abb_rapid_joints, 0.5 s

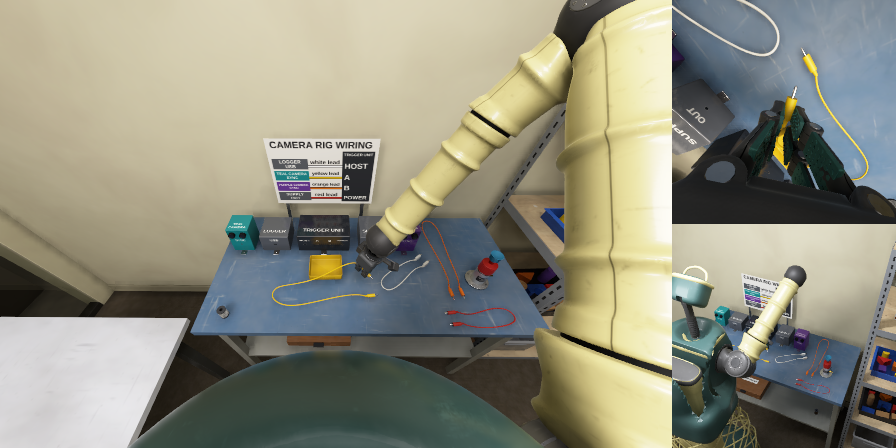R joints 128 14 23 132 -126 -25 -98, 567 -96 113, 24 10 -96, -69 71 -10, 11. Torso joints 731. Base. Camera 131 0 781, 70 0 -72, 0 -100 0
MoveAbsJ [128.2,13.9,22.5,132.1,-126.2,-25.3,-97.9], vmax, fine, tool0;
g_MoveTo 10.6;
Set_torso [731.5];
Set_base [0.0,0.0,0.0];

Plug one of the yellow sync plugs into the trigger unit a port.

MoveAbsJ [121.8,28.2,35.4,134.7,-129.8,-42.4,-67.7], vmax, fine, tool0;
g_MoveTo 0.0;
